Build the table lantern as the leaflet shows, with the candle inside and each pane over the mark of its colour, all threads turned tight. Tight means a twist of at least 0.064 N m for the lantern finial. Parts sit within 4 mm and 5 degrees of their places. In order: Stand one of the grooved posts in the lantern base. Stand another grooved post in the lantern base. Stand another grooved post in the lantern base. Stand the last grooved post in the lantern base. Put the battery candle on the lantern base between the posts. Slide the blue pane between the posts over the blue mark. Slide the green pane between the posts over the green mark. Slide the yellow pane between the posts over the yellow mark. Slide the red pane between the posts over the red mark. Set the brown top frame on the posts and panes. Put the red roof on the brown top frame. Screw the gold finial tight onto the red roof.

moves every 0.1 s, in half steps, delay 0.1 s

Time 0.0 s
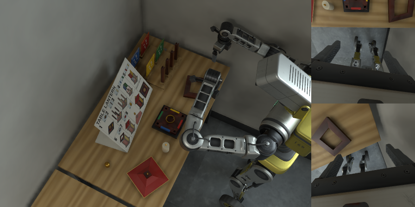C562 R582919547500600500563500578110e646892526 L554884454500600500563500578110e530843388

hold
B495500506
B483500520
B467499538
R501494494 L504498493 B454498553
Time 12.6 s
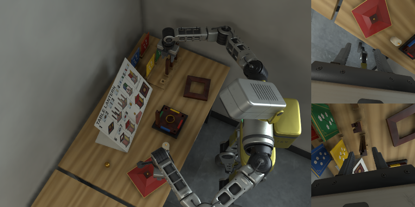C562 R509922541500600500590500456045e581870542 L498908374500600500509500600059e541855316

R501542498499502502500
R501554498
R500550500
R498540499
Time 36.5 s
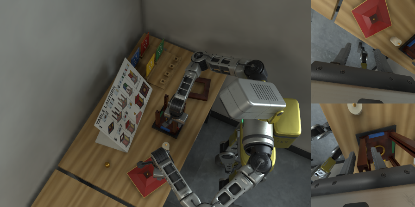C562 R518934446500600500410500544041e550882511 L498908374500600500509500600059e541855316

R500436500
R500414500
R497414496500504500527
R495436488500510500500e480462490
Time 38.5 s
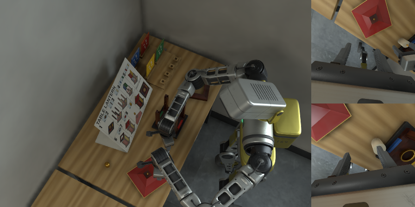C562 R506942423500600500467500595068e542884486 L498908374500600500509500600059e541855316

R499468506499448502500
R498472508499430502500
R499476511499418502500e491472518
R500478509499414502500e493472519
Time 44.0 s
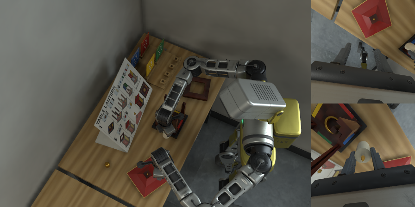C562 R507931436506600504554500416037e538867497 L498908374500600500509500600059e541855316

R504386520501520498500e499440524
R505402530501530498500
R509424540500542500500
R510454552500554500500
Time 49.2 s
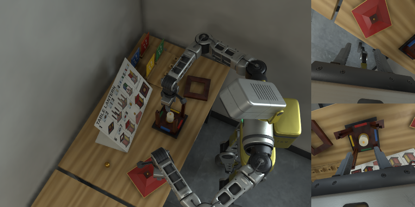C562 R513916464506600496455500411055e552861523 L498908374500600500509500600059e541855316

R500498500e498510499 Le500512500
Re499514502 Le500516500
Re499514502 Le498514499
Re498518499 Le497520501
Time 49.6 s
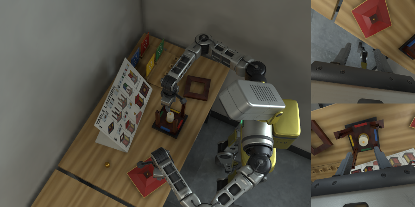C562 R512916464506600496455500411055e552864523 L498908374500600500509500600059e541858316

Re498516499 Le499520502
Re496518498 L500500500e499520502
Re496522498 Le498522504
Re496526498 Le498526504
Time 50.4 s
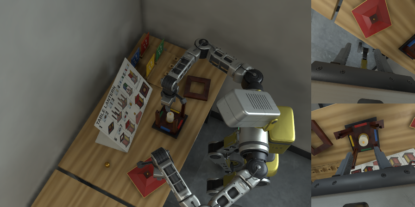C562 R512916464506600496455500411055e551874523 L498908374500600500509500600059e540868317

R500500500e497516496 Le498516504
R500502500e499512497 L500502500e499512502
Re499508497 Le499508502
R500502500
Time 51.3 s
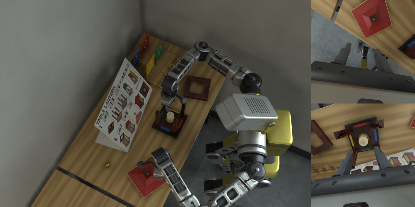C562 R512916463506600496455500411055e551877522 L498908374500600500509500600059e540871318

B529500500
B544500501
B551500501
B549500501
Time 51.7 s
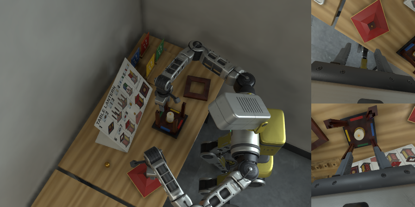C562 R499916465506600496455500411055e534877524 L485908375500600500509500600059e524871319

B539500501
B523500501
hold
hold
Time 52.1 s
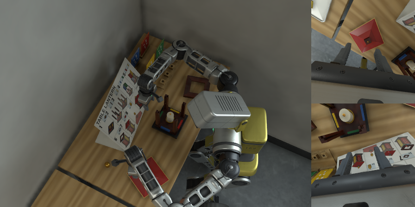C562 R484916466507600496456500410055e522877524 L470908376500600500509500600059e513871320

hold
hold
hold
hold
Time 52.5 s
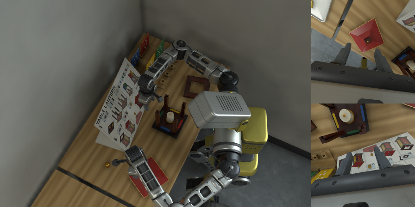C562 R485916466507600496456500410055e523877524 L471908376500600500509500600059e513871320

R495494524500512500500
R485486553502526501500
R476478584501542503500
R472472605501554503482
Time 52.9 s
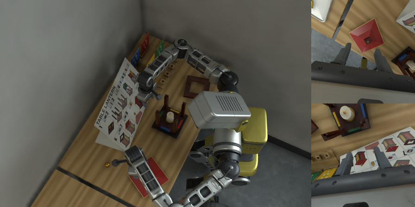C562 R483914473505600496445500417055e527876529 L471908376500600500509500600059e513871320

R471470617502560501500
R468468618502560501500
R467468620504560502500e532484525
R469470621504560502500e525480517
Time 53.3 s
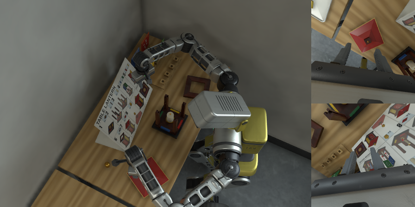C562 R476907498502600495414500448037e535873536 L471908376500600500509500600059e513870320

R469470621504560500500e516478508
R469470621504562500500
R467470620504562500500
R470478619504560500500
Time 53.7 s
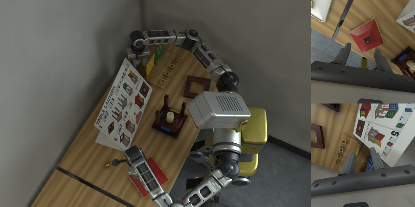C562 R470901524500600497400500492037e536869536 L471908376500600500509500600059e513871320

R470496610504554500500
R473520598504548500500
R476548580504540500500
R481572560504532500500
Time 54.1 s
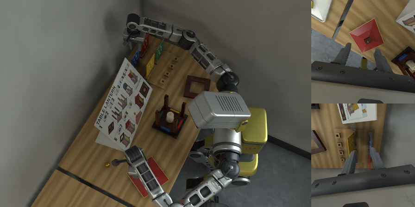C562 R464901547500600498405501531037e531868532 L471908376500600500509500600059e513871320

R487596540503520499500
R492608525502512501500
R495594511
R498566504
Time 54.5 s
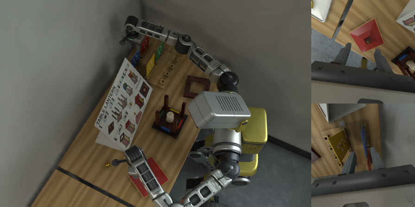C562 R462922555500600500410501544037e530877532 L471908376500600500509500600059e513871320

R500534500e503508504 Le501500498
hold
hold
hold
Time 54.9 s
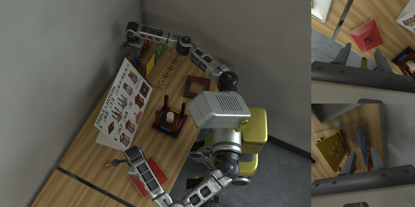C562 R462928555500600500410500544037e530878532 L471908376500600500509500600059e513871320

R498520499503502504500
R500542500504502509500
R499554502
R499552502503500504500
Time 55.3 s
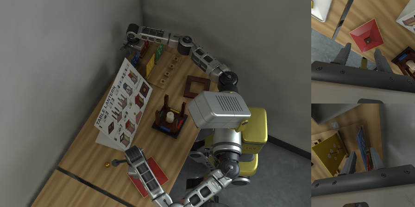C562 R462934555496600502411496545037e534882535 L471908376500600500509500600059e513871320

R498542499
R500528500
R500512500
hold
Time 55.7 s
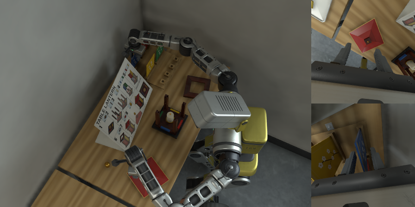C562 R462942555496600503411495545037e534885535 L471908376500600500509500600059e513871320

hold
R500500500499500502464
hold
hold
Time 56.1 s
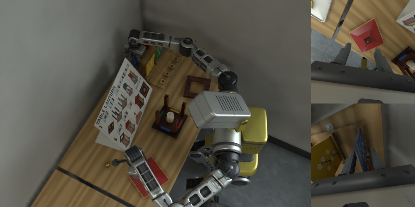C562 R462942555495600502411494545016e534885535 L471908376500600500509500600059e513871320

hold
hold
hold
R500480500
R501458498
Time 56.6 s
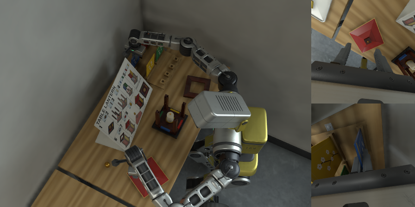C562 R462942555495600502411494545002e534885536 L471908376500600500509500600059e513871320

R503434499
R503418499
R502400496499502497500
R504388493501504498500
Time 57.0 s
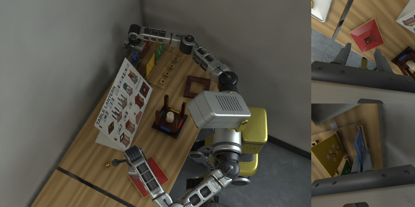C562 R462929555494600502411494545002e535880536 L471908376500600500509500600059e513871320

R504382487500506500500e494444490
R509382482500508500500e495442488
R514386471498512499500e493446487
R518392460501518498500
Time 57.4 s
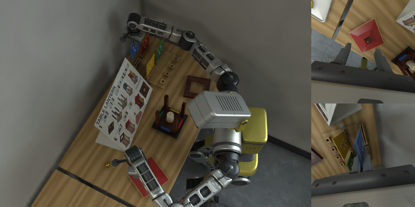C562 R464901551495600502413495549002e533866533 L471908376500600500509500600059e513871320

R524404443501526498500
R532420427498532499500e518466504
R539448412498538499500e529470514
R545476400498544499500e533476519
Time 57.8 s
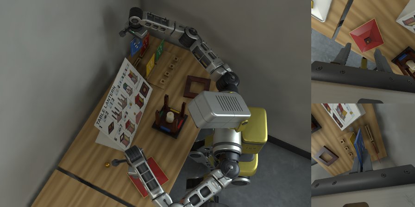C562 R469882538496600503425495566002e537859534 L471908376500600500509500600059e513871320

R547496392496548498500e537474516
R548508390496548498500e533466510
R549512388496548498500e526464502
R549514388495548497500e515472496
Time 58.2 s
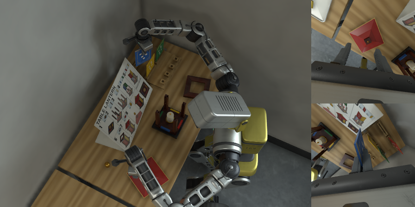C562 R479881515498600504452495587002e544852536 L471908376500600500509500600059e513871320

R547512387495550497500
R547512387496550498500
R548512385496548498500
R548512385496548500500e485474477
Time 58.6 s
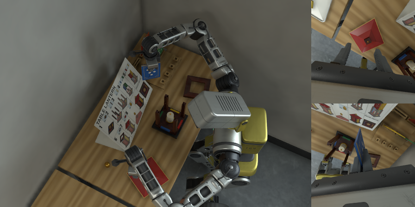C562 R490883492500600503486497599002e543848533 L471908376500600500509500600059e513871320

R548512385496548500500e484468470
R549514388496548500500e480466463
R546520389496548500500e477468457
R544526394496546500500
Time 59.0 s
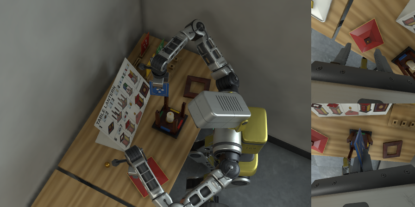C562 R500886468500600501521499598002e538841526 L471908376500600500509500600059e513871320

R536536415496536498500
R526540439496526498500
R514540467496514498500
R504532487
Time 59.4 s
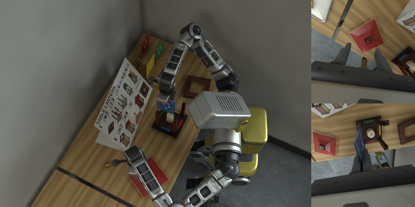C562 R507893453500600500544500590002e534839519 L471908376500600500509500600059e513871320

hold
R500504500
R500500500499500502500
hold
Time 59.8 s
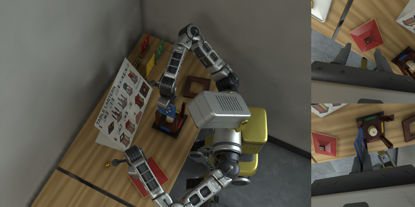C562 R507896452500600499544500590002e533840519 L471908376500600500509500600059e513871320

hold
R500500500
R499502502
R499506502503502499500
R499508502
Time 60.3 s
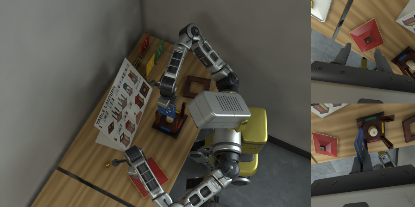C562 R507897452500600500545500589002e533840519 L471908376500600500509500600059e513871320

R500510500
R500510500
R500510500
R500508500
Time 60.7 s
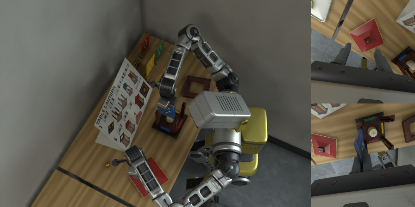C562 R507899452500600500545500589002e533840519 L471908376500600500509500600059e513871320

R500508500
R500508500
R500508500
R500506500
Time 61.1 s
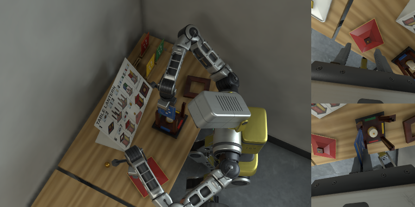C562 R507901452500600500545500589002e532841519 L471908376500600500509500600059e513871320

hold
hold
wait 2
R500518500499498502500
R500542500
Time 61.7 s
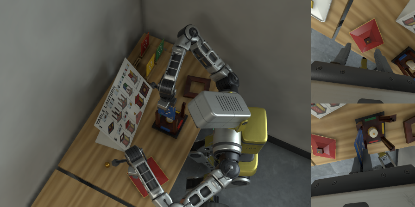C562 R506901452500600500545500589002e532842519 L471908376500600500509500600059e513871320

R500570500
R500588500
R500598500
R500596500
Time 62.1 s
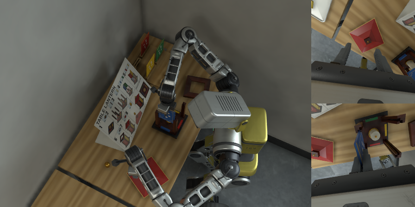C562 R507917452500600500544500590002e527849519 L471908376500600500509500600059e513871320

R500582500
R500562500
R500540500e490512493
R500524500
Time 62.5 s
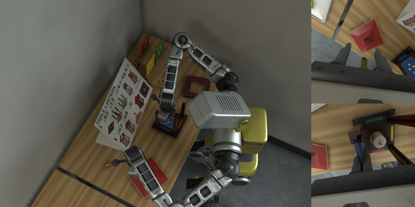C562 R507934452500600500544500590002e523855518 L471908376500600500509500600059e513871320

R500510500
hold
hold
R500500500
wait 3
R500500500500500500526
